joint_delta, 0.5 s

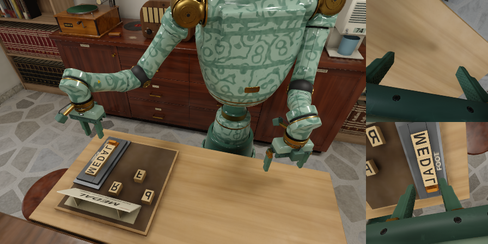R joints -4 33 48 100 141 158 -82, 238 -601 169, 0 -1 -100, -40 -92 1, 42. L joints 22 -8 -28 90 58 -143 86, 409 45 101, 0 0 -100, 0 100 0, 110. Torso joints 419. Camera 853 -335 725, -75 7 -66, 11 99 -2

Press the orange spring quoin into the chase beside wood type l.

done
